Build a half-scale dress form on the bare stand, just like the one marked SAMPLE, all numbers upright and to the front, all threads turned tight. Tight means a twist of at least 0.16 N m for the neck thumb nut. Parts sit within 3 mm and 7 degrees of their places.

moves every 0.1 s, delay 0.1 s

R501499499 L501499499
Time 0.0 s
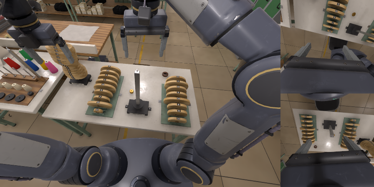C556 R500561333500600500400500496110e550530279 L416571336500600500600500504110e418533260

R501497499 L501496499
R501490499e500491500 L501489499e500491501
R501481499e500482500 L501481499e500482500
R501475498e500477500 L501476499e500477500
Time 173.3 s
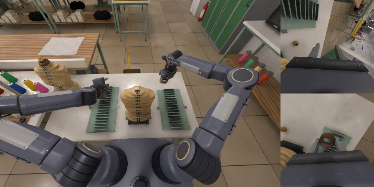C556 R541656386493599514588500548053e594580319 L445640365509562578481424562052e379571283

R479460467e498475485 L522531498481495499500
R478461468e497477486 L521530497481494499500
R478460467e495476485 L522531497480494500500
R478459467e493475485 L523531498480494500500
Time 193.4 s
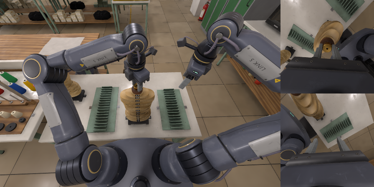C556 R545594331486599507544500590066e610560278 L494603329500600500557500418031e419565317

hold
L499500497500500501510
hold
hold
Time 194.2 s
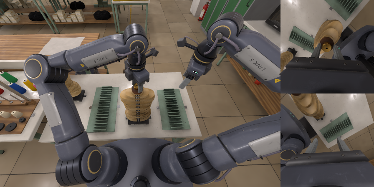C556 R545594331486599507544500590066e610560279 L494603329500600500555500416041e419565317

L499499499500477499500e498495496
L499499499500456499500
L499499499500446500500
L500499499500443500500
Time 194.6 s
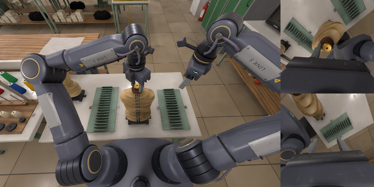C556 R545594331486599507544500590066e610560279 L493603329500600500578500437041e418562315

L500499499500443500500
L499499499500443500500
L499499499500443500500
L500499499500444499500
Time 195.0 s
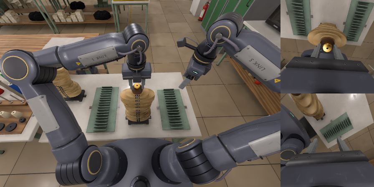C556 R545594331486599507544500590066e610560279 L493603329499600500599501516041e419553307

L499500499501442499500
L499500498500443500500
L499499498500444500500
L500499499500444500500
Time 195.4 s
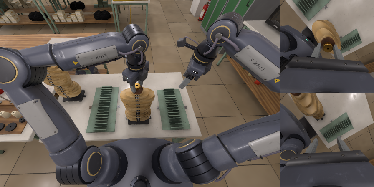C556 R545594331486599507544500590066e610560279 L493603329500600500555500584041e421546300

L499499499500443500500
L499499499501443500500
L499499499501442500500
L500499499500443500500
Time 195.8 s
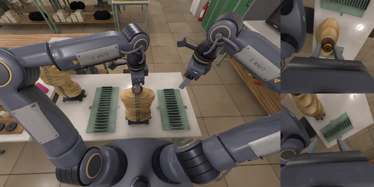C556 R545594331486599507544500590066e610560279 L493603329500600500475500597041e424541293

L499499499500442500500
L499499499500444500500
L499499498501444500500
L499499499501443500500
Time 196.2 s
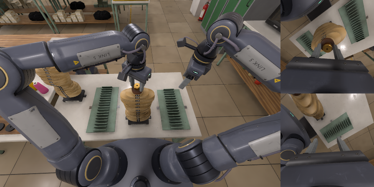C556 R545594331486599507544500590066e610560279 L493603329500600500412500547041e427538289

L500500499500442500500
L499499499500442500500
L499499499500443500500
L499499499500443500500
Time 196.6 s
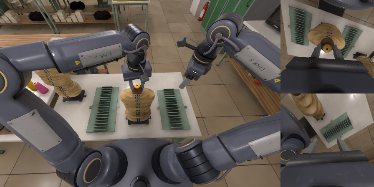C556 R545594331486599507544500590066e610560279 L494603329500600500406500467041e429535285

L499500499500444500500
L499499499501446500500
L500499498500467500500
L500499498500487500500
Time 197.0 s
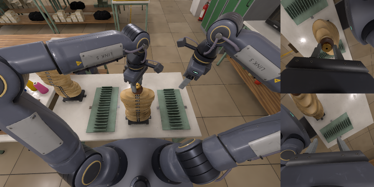C556 R545594331486599507544500590066e610560279 L493603329500600500459500409041e432534282

L499500499
L499500499500500500460
hold
hold
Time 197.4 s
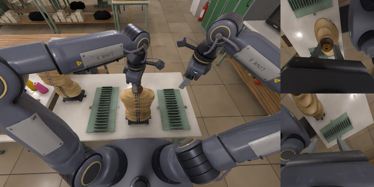C556 R545594331486599507544500590066e610560279 L494603329500600500470500405041e432533281

hold
hold
hold
L498499497500504500500
L498499497500523500500
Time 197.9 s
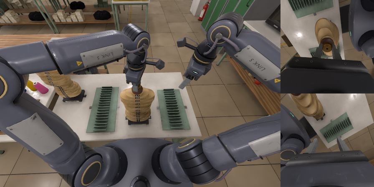C556 R545594331486599507544500590066e610560278 L494603329500600500470500405031e432533281

L498499497500544500500
L498499497500555500500
L498499498500558500500
L499499498500558500500
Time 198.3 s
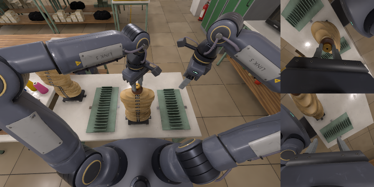C556 R545594331486599507544500590066e610560278 L494603329500600500427500432031e430534283

L499499498500557500500
R499499499 L499499498500558500500
L499499498500558500500e492508512
L499499498500559500500
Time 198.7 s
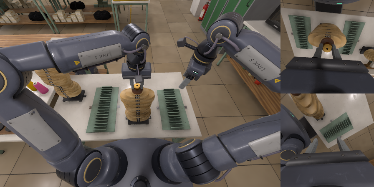C556 R545594331486599507544500590066e610560279 L494603329500600500400500507031e428536286

L499500498500557500500
L499500498500558500500
L499500497500558500500
L499500497500557500500
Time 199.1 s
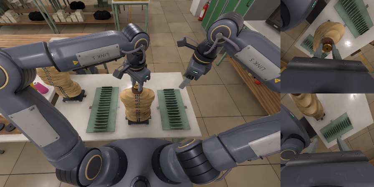C556 R545594331486599507544500590066e610560278 L493603329500600500439500579031e425540291

L500500497500558500500
L500500497500558500500
L500500497500558500500
L500500497500557500500
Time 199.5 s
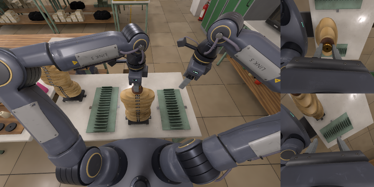C556 R545594331486599507544500590066e610560278 L493603329500600500517500599031e422543296

L500500497500558500500
L500500497499558500500
L500500496499557500500
L499500496499558500500
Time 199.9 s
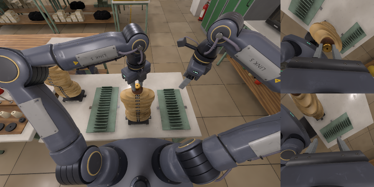C556 R545594331486599507544500590066e610560278 L493603329500600500584500554031e420549303

L499500496500558500500
L499500497500558500500e499523522
L499500497499557500500
L499500497499558501500
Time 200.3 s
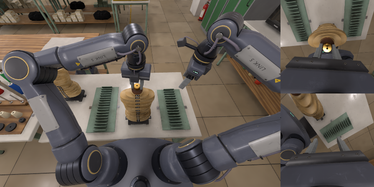C556 R545594331486599507544500590066e610560278 L493603329500600501597500475031e418557310

L499500497499553501500
L499500497499535500500
hold
hold
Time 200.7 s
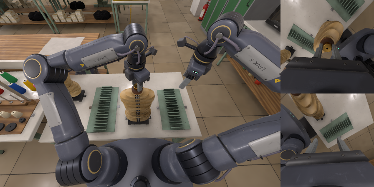C556 R545594331486599507544500590066e610560278 L494603329500600500558500418031e419565317

L499500497500500500500
hold
L499500497499500500510
hold
hold
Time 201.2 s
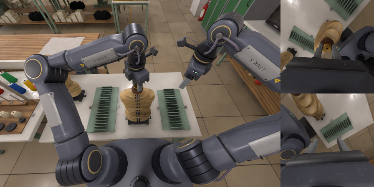C556 R545594331486599507544500590066e610560278 L494603329500600500556500417031e419565317

hold
hold
hold
L499499499500496500500
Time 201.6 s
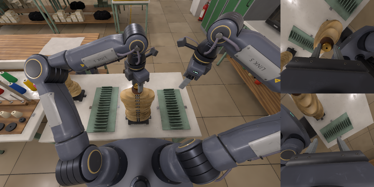C556 R545594331486599507544500590066e610560279 L494603329500600500556500417041e419565317

L499499499500477500500
L499499499500456500500
L499499499500445500500
L500499498500444500500
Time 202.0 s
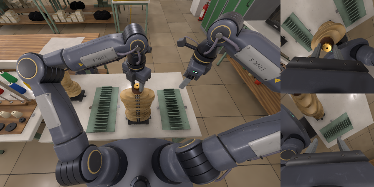C556 R545594331486599507544500590066e610560279 L493603329500600499585500447041e419561314

L500499498500443500500
L499499499500443500500
L499499499500442500500
L499499499501442500500
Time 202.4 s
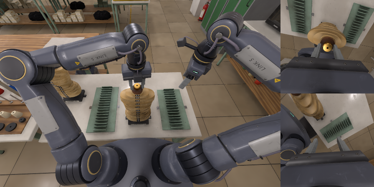C556 R545594331486599507544500590066e610560279 L493603329500600499597500526041e419553307

L499499499501442500500
L499499499500443500500
L499499499500443500500
L500500499500442499500
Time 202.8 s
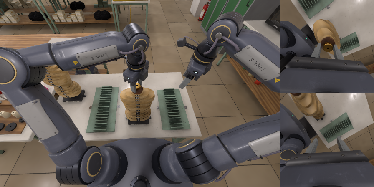C556 R545594331486599507544500590066e610560279 L493603329500600499545501589041e421546299

L500500499501443499500
L499499499500443500500
L499499499500443500500
L499499499500443500500
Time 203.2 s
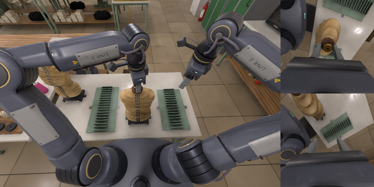C556 R545594331486599507544500590066e610560279 L493603329500600500465500594041e424541293

L499499499500443500500
L500499499500443500500
L499499499500442500500
L499499498501442500500
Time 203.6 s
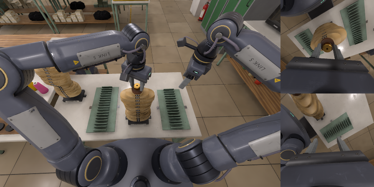C556 R545594331486599507544500590066e610560279 L494603329500600500408500538041e427538288

L499499499501442500500
L499499499500443500500
L499500499500443500500
L500500499500444500500
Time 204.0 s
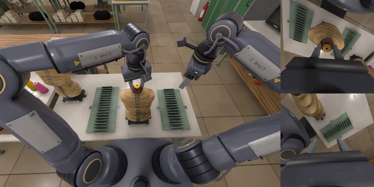C556 R545594331486599507544500590066e610560279 L493603329500600500410500457041e429535284

L500499499500443500500
L499499499500446500500
L499499498500467500500
L499499499500487500500
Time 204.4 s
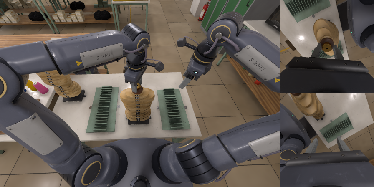C556 R545594331486599507544500590066e610560279 L493603329500600500465500406041e432534282

L499499499500498500500
L499500499500500500460
hold
hold
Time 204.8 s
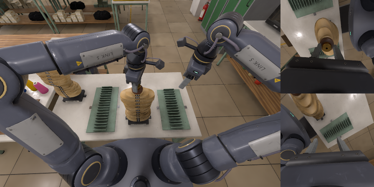C556 R545594331486599507544500590066e610560279 L493603329500600500470500405041e432533281

hold
hold
hold
L499499497500504500500
L499500497500523500500
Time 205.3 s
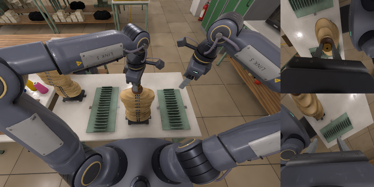C556 R545594331486599507544500590066e610560279 L493603329500600500470500405031e432533281

L499500497500544500500
L499500497500556500500
L499500497500558500500
L499500497500558500500
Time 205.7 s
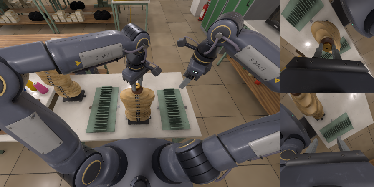C556 R545594331486599507544500590066e610560278 L494603329500600500427500432031e431534283

L499500497500557500500
L499500497500558500500e492507513
L499500497500559501500
L499500497499559501500
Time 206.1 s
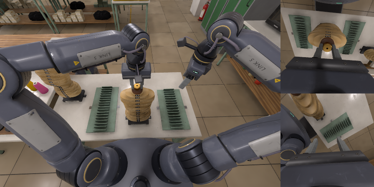C556 R545594331486599507544500590066e610560278 L494603329500600501400500507031e428536286

L499500497499559500500
L499500497500559500500
L499500497500558500500
L499500497500559500500
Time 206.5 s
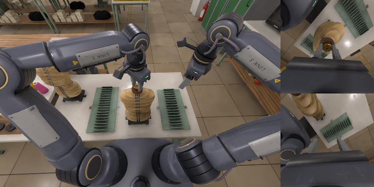C556 R545594331486599507544500590066e610560278 L493603329500600501438500578031e425539291

L499500497500558500500
L499500497500559501500
L499500497500557501500
L499500497499559500500
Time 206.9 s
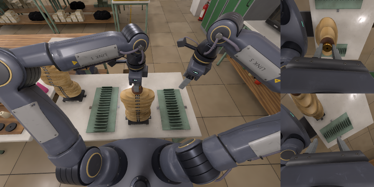C556 R545594331486599507544500590066e610560278 L493603329500600501516499599031e422543296

L499500497499558500500
L499500497499559500500
L499500497499559500500
L499500497499558500500
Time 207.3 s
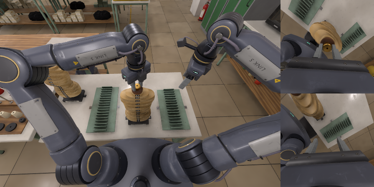C556 R545594331486599507544500590066e610560278 L494603329500600500584500555031e420549303

L499500497499558500500
L499500497500558501500
L499500497500558501500
L499500497499558500500
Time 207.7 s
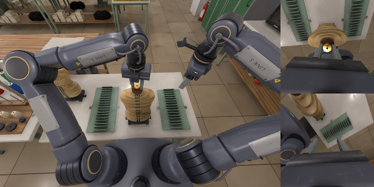C556 R545594331486599507544500590066e610560278 L494603329500600500597500475031e418557310

L499500497499555500500
L499500497499536501500
hold
L499500497500503500500
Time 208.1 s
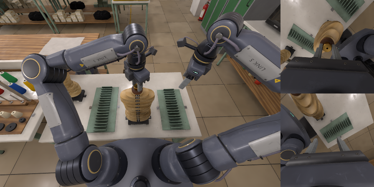C556 R545594331486599507544500590066e610560278 L494603329500600500558500419031e419564316

hold
hold
L499500497499500500510
hold
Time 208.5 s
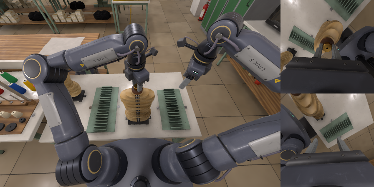C556 R545594331486599507544500590066e610560278 L494603329500600500556500417031e419564317

hold
hold
hold
L499500499500500500500
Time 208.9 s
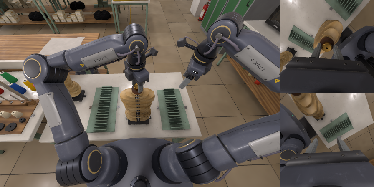C556 R545594331486599507544500590066e610560279 L494603329500600500556500417041e419564317

L499500499500496500500e500502502
L499499499500478500500
L499499499500457500500
L500499499500446500500
